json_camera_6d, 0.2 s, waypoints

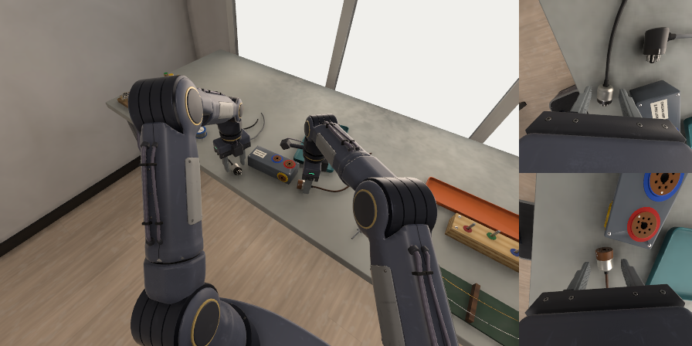R 155 31 804, -2 66 75, 20 -73 65, 57. L -86 -29 857, 1 67 74, 84 -40 36, 50. Camera 655, 0 -66 -75
{"right": {"position": [0.155, 0.031, 0.804], "rotation": [-0.979, -0.164, 0.123, 0.204, -0.733, 0.649], "gripper": 0.057}, "left": {"position": [-0.086, -0.029, 0.857], "rotation": [-0.537, -0.619, 0.574, 0.844, -0.403, 0.355], "gripper": 0.050}}

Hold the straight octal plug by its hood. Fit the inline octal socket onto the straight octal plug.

{"right": {"position": [0.155, 0.040, 0.815], "rotation": [-0.979, -0.164, 0.122, 0.204, -0.734, 0.648], "gripper": 0.057}, "left": {"position": [-0.086, -0.020, 0.867], "rotation": [-0.537, -0.619, 0.573, 0.843, -0.403, 0.355], "gripper": 0.050}}
